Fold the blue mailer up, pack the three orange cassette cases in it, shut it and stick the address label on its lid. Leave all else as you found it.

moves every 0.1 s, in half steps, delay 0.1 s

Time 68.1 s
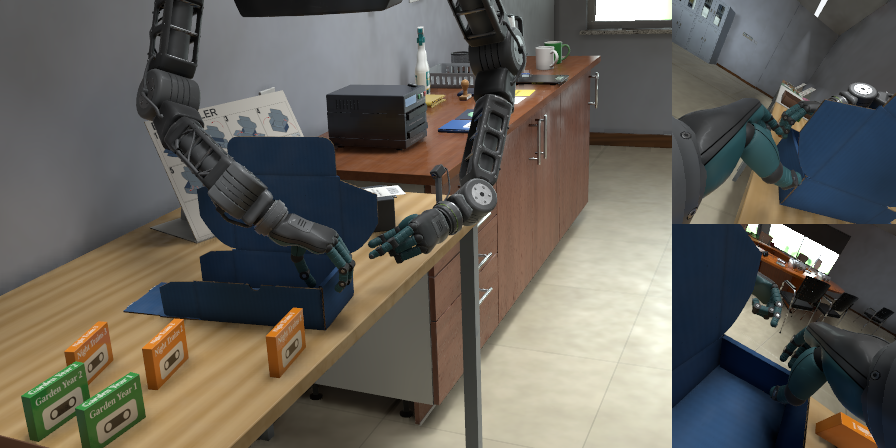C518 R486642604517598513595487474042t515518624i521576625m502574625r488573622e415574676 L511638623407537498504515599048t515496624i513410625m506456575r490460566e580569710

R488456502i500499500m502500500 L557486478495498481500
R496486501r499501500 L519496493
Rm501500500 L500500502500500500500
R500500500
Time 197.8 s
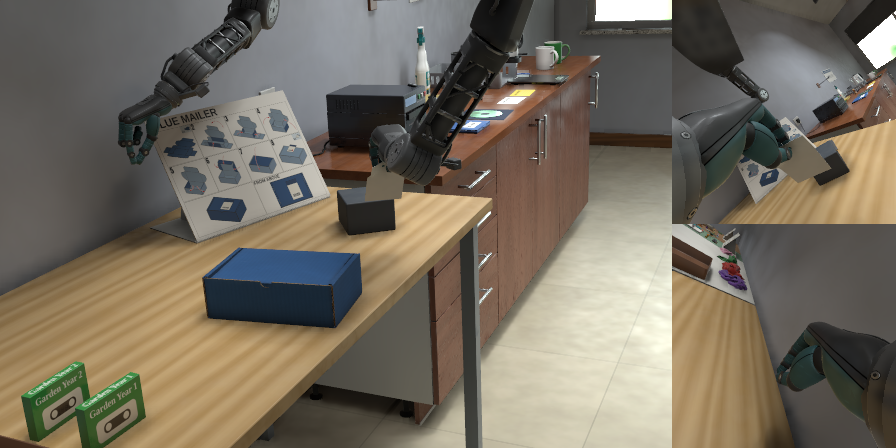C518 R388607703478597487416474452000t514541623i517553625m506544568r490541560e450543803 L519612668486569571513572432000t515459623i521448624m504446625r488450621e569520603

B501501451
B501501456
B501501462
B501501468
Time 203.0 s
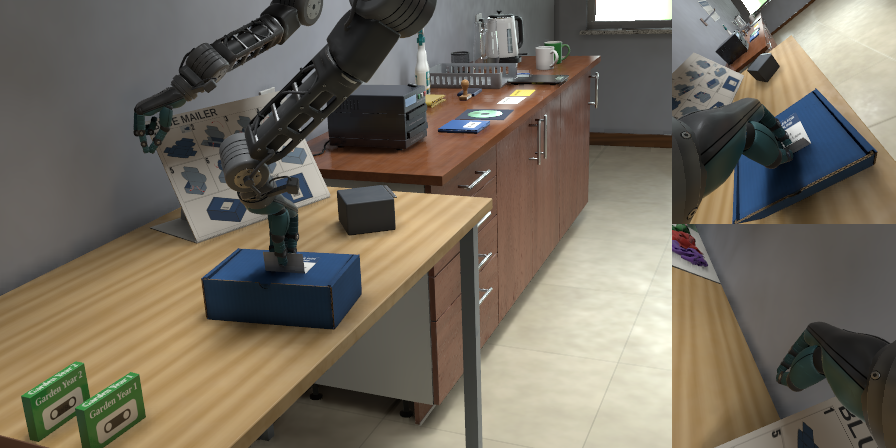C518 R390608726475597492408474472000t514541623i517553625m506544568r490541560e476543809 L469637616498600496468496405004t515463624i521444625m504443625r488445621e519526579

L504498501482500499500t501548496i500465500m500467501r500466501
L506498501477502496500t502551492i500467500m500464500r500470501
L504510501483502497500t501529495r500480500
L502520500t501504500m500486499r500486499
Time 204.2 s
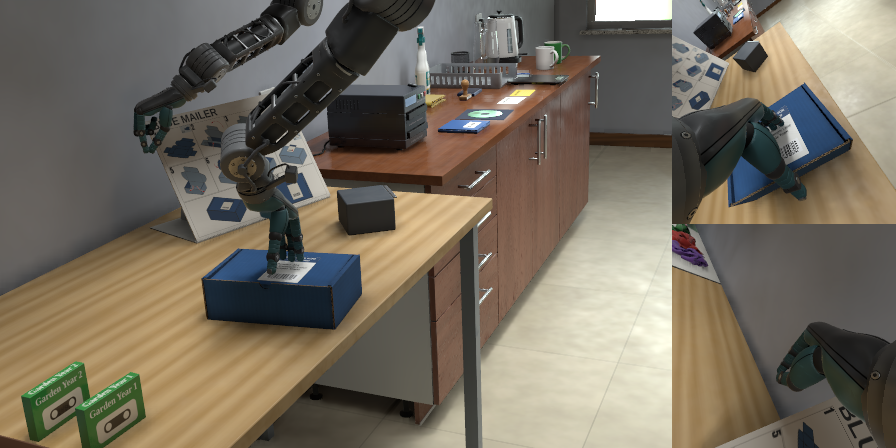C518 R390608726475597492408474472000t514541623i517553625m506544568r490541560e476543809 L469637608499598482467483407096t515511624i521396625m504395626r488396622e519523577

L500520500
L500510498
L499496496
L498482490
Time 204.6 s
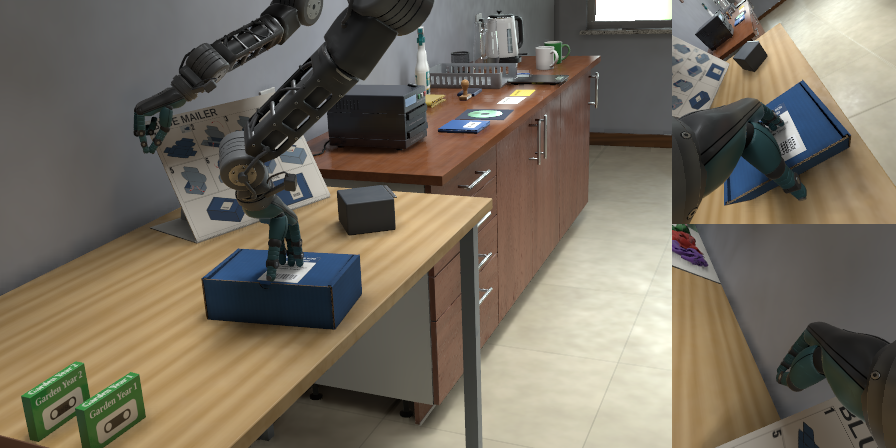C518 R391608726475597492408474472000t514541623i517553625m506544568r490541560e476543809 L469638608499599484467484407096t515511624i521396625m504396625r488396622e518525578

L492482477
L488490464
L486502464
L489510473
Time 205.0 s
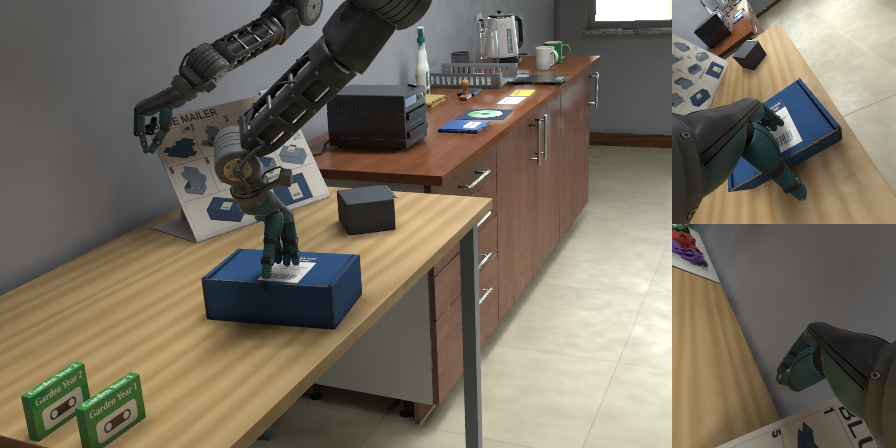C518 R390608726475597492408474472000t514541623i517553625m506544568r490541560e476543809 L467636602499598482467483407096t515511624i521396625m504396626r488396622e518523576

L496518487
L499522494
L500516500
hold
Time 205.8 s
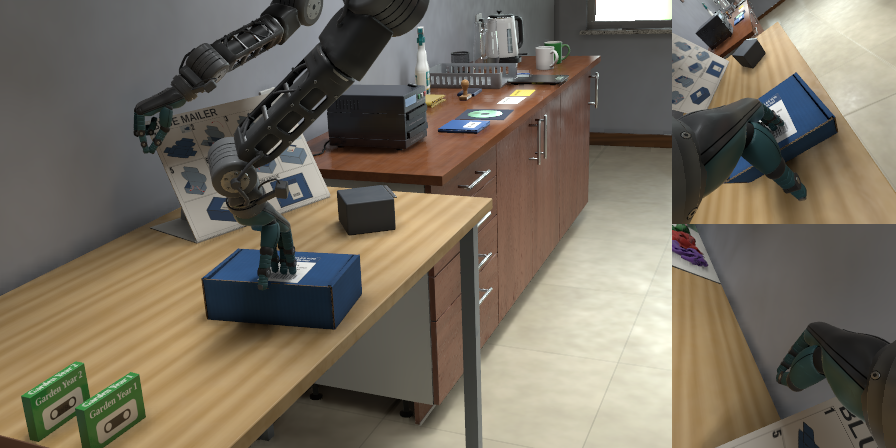C518 R391608726475597492408474472000t514541623i517553625m506544568r490541560e476543809 L466639599499599484467484407096t515511624i521396625m504396625r488396622e516525577

Rt500463501i498536502m500500505r500499505 L500444498
Rt500460500i498540500m500500505r500499505 L503440493
Rm500500502 L514436477
Ri500511498m500500502 L527434457
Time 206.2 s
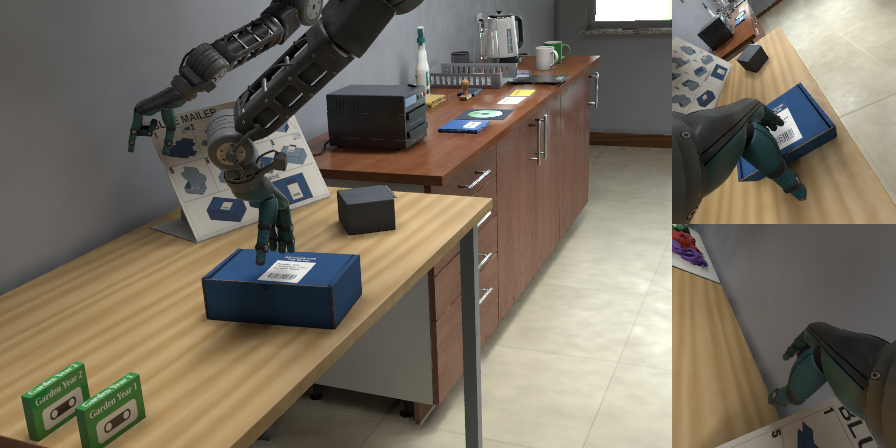C518 R390608726475597492408474472047t514505625i515590627m506543573r490540566e476543809 L467627598499598482467482407096t515511624i521396625m504396626r488396622e518517572

Rt500497500i500502499m500500501 L533432446
L531432446
Rt501501500 L531432446
L530438450
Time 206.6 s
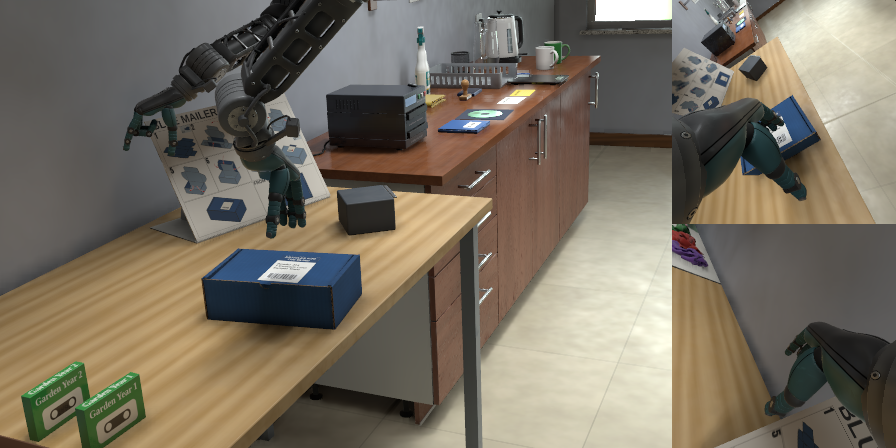C518 R391608726475597492408474472056t514498624i515595626m506543574r490540566e476543809 L473612587499598482467482407096t515511624i521396625m504396626r488396622e520497565

Ri500499500 L519462468
hold
Ri500499499 L502500500
hold
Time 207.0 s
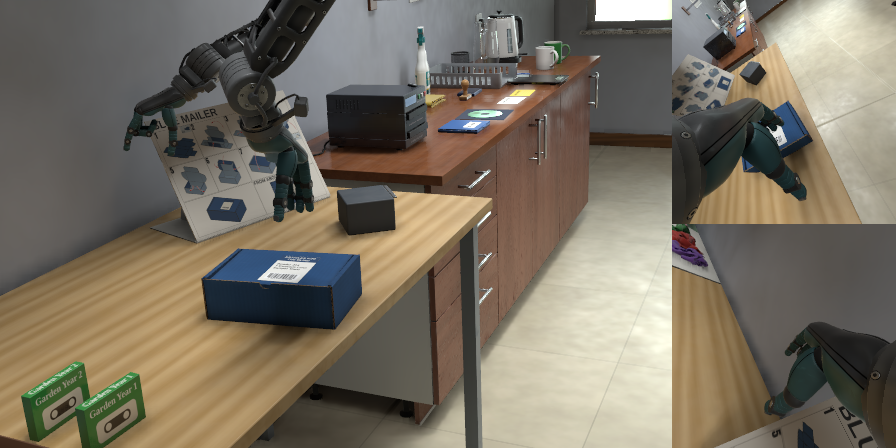C518 R391608726475597492408474472055t515499624i515594626m506543574r490540566e476543809 L477605582499598482467483407096t515511624i521396625m504396626r488396622e518482562

hold
hold
hold
hold
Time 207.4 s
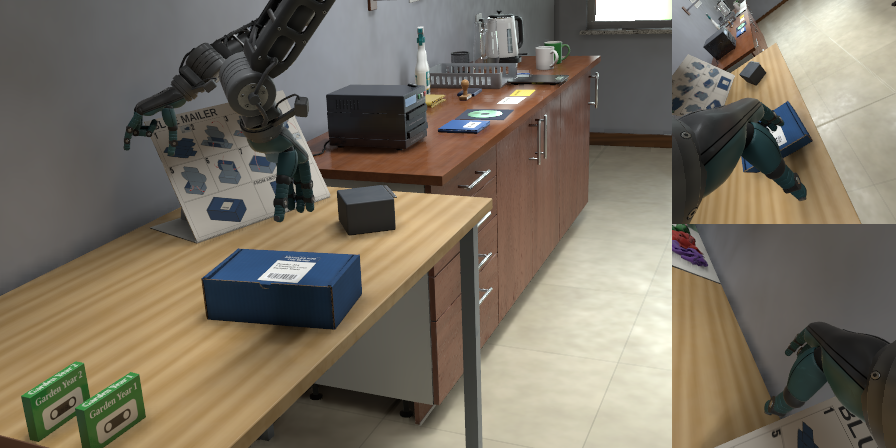C518 R391608726475597492408474472055t515499624i515594625m506543574r490540566e476543809 L477605582499598482467483407096t515511624i521396625m504396626r488396622e518482562

hold
hold
hold
hold
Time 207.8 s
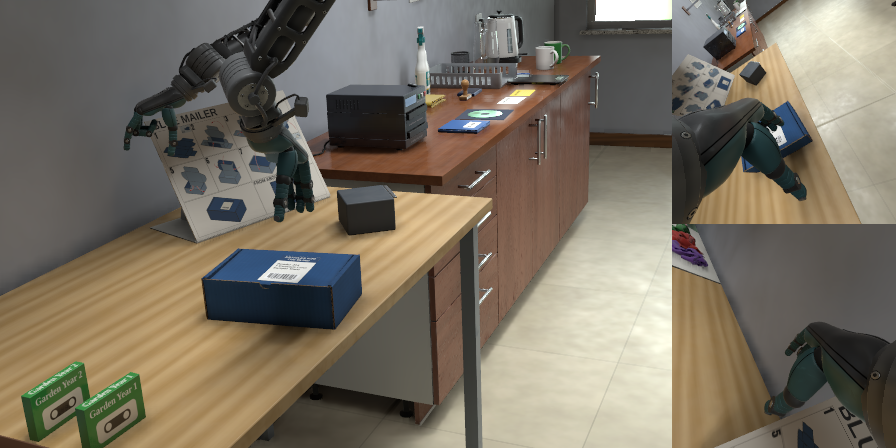C518 R391608726475597492408474472055t515499624i515594625m506543574r490540566e476543809 L477605582499598482467483407096t515511624i521396625m504396626r488396622e518482562

done
